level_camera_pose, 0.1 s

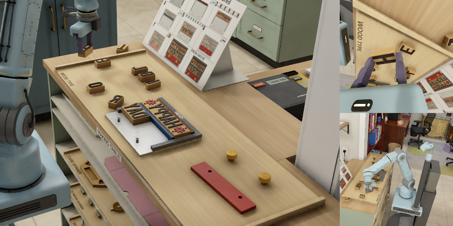R -251 766 1745, 1 100 0, 39 0 92, 50. Camera 860, 1 51 86, 100 -3 0
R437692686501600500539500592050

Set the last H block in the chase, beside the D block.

R446689672500600500548500588040
